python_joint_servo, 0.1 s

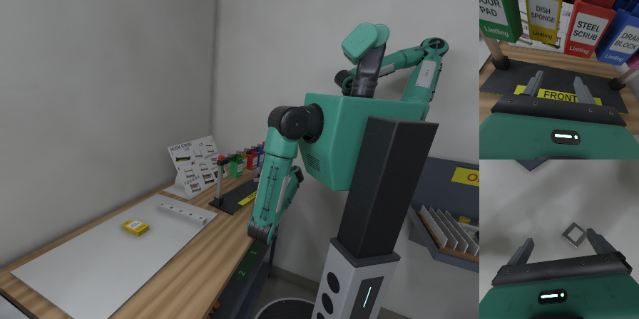R joints 155 34 -121 138 -69 114 -94, 361 -286 552, 25 -78 -58, 25 63 -74, 110. L joints -4 8 -44 119 -65 -95 -108, 452 172 137, 70 62 -37, 67 -74 2, 64. Torso joints 794. Base. Camera -608 605 608, 91 -27 -31, -25 -96 9
right.servo_j([2.714, 0.586, -2.107, 2.404, -1.204, 1.991, -1.641])
right.gripper.move(0.110)
left.servo_j([-0.072, 0.148, -0.763, 2.074, -1.141, -1.649, -1.889])
left.gripper.move(0.064)
torso.move(0.794)
base.move(0.000, 0.000, 0.000)

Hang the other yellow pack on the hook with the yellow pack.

left.servo_j([-0.171, 0.238, -0.702, 2.182, -1.036, -1.640, -1.863])
